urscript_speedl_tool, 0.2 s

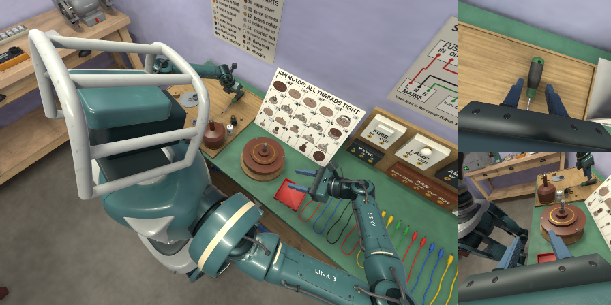R 215 715 321, -74 50 45, 52 1 85, 55. L 10 854 905, 27 90 34, 79 0 -62, 44. Base. Camera 928, -3 85 52, 100 3 0

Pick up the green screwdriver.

speedl(in_tool([0.000, 0.000, 0.000, 0.00, 0.00, 0.00]), a=5) # right
rq_move(127) # right
speedl(in_tool([-0.020, 0.001, 0.038, 0.00, 0.00, 0.00]), a=5) # left
rq_move(152) # left
set_base([0.000, 0.000, 0.00])
